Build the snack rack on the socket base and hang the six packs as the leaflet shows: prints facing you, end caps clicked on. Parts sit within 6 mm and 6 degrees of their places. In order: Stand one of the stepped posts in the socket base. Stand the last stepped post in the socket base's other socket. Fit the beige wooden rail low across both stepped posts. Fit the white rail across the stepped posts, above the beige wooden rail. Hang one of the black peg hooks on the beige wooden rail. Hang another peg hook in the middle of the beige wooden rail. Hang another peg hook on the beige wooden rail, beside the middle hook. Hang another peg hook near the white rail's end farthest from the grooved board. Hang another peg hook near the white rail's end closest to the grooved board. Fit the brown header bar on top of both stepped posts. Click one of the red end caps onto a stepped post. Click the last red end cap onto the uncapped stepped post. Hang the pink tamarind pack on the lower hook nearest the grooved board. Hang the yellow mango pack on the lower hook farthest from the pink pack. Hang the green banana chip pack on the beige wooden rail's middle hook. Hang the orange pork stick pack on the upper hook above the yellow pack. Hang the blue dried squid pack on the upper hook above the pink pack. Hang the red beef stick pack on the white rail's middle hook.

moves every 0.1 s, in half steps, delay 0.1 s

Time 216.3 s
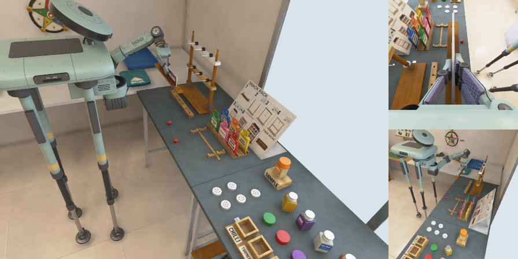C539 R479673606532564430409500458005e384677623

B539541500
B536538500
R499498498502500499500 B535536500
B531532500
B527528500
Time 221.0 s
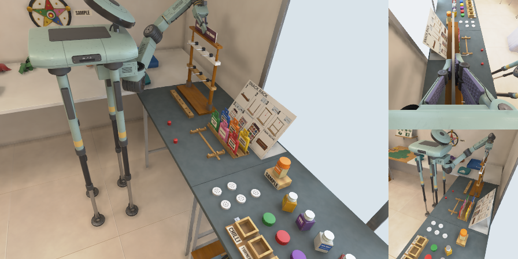C539 R530621645531564430409499458005e450640657

R500512500
R500512500
R500514500
R498516501
R498518501
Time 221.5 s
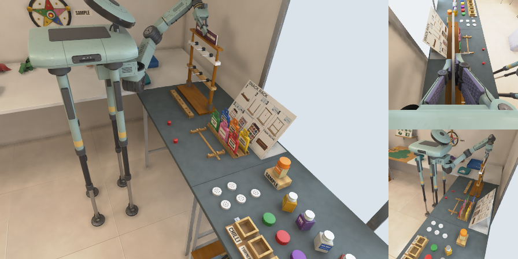C539 R532625646532564430409499458005e448642659

R500522500
R500524500
R500522500
R500518500
R498514501
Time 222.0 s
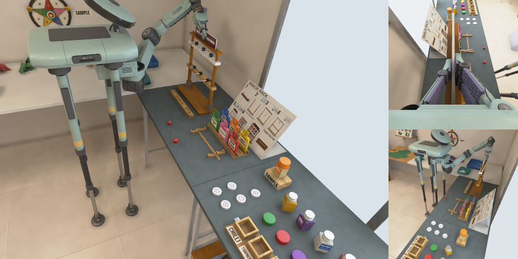C539 R532631645532564430409499458005e445646662

hold
R500502500
hold
hold
R500502500500500500518
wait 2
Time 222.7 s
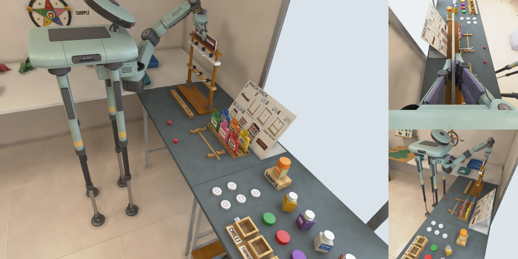C539 R531633646532564430409500458006e444647663

hold
hold
hold
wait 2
R500486500
R500470500
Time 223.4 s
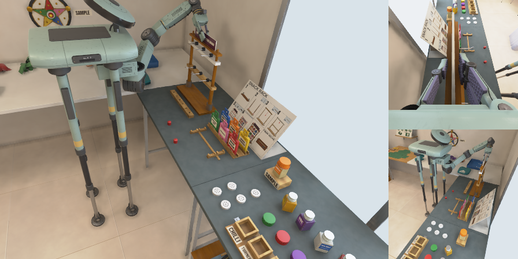C539 R531633645532564430409500458024e444648663

R499456498
R499450496
R495458487e509470479
R488468473502500499520
R476482453505502502500
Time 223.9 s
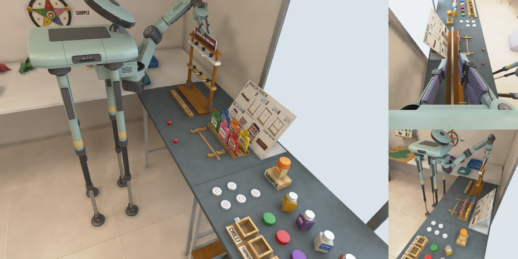C539 R531623645532564430409500458024e448641658

R467490435508504504500e475502507
R464508421513504506500
R462530414518506508500
R462550414521510511500e481514511
R464564420523510511500e488520513
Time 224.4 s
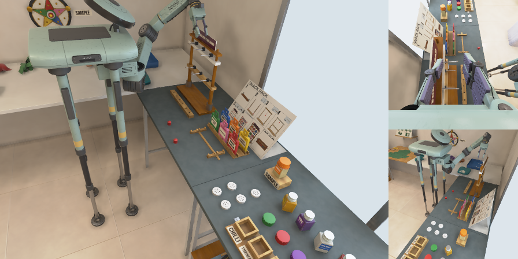C539 R523623627527572437408500461044e440640659

R469576428525510510500
R471582434525510510500
R472588436525512510500
R474592441527512509500e505514507
R475590445526510507500e519520510
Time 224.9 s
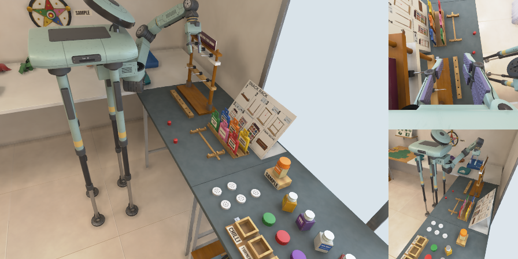C539 R514643607515587453405500469044e437643661

R475590445527510505500e517510505
R475592445527512505500e516500498
R474592448528512507500e535506498
R474590448529510504500e542500493
R473592444531512503500e553500489
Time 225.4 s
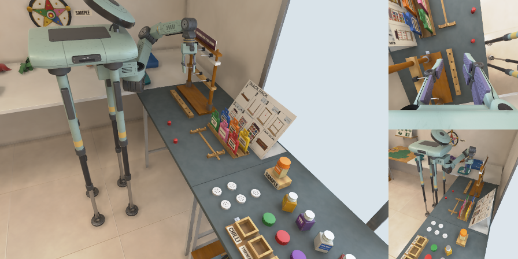C539 R508667593506597476402501479044e442645662

R471590445533512503500e568498481
R472586447531510503500e586504474
R469586445533510503500e602504464
R468584443533510503500e608498447
R466584442536510504500e622500427
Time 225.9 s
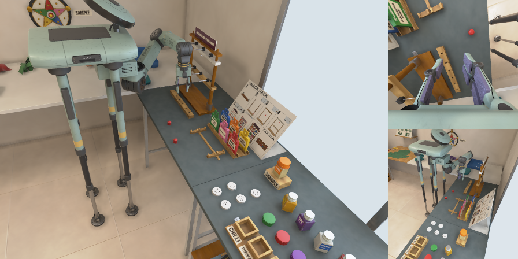C539 R500691578503600506401503490044e462645656

R463582441536510504500e634510408
R463578441535512502500e623498388
R463576441535512502500e618506369
R463570446535510502500e602506355
R464564449532510501500e579502351
